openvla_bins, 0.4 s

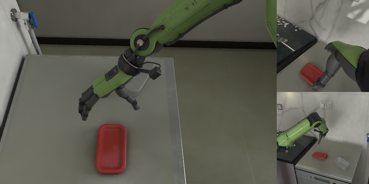R -76 57 748, 1 78 63, -97 16 -18, 96, tips 15 -25 115, 21 118 117, 4 119 118, -13 120 114. Camera 868, 4 -56 -83

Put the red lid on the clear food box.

126 147 155 128 128 128 255 128 128 128 128 128 128 128 128 128 128 128 128
